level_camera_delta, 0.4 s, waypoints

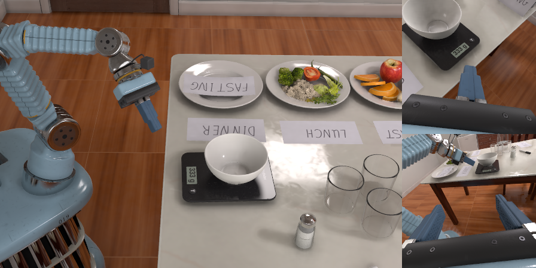R -508 748 903, 92 25 30, 30 4 -95, 94. L -96 808 1005, 47 66 -58, -78 1 -62, 0. Camera 922, 1 64 77, 100 -2 0

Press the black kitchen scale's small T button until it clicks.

R500500500500500500500 L524522438506487506500
